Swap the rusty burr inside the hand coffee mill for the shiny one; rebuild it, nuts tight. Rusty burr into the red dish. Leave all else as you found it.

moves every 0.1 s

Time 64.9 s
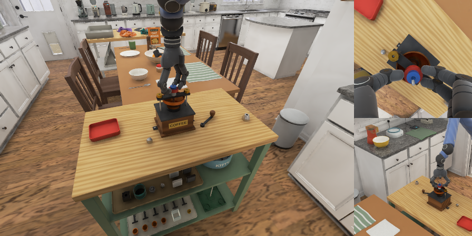C538 R496588406500600500557500582037t500468659i515528660m485528660e562451324 E497538

R499499499500514500500t500495500i500506500m500505500
R499499499500527500500t500497500
R499499499501542499500t500499500
R499500499500551499500
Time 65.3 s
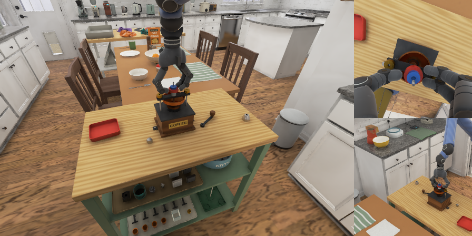C538 R496588406500600500589500546045t500465659i515533660m485533660e568456328 E497538

R498499500500553500500
R499499500500552500500
R499499499500552499500
R499499499500552499500e509516514
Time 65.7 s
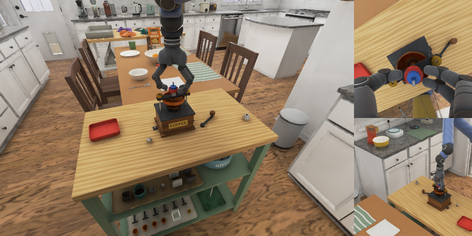C538 R495588406500600500595500470045t500465659i515533660m485533660e576463335 E497538

R499499499500552499500
R499499499500552499500
R499499500501552499500e510517513
R500499500501552500500
